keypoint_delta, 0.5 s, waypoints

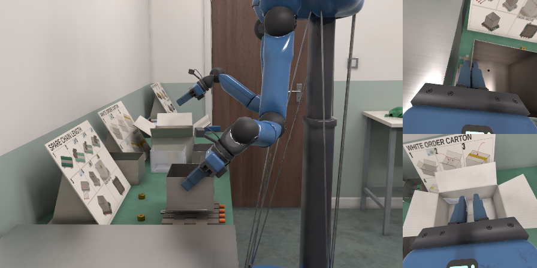R -108 245 2040, -82 57 -6, -7 0 100, 19. L -45 369 1139, -73 68 3, 4 0 100, 7. Base. Camera 512, 0 19 98, 100 1 0

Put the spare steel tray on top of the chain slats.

R500500501 L502502497499499494499500508 B500500499
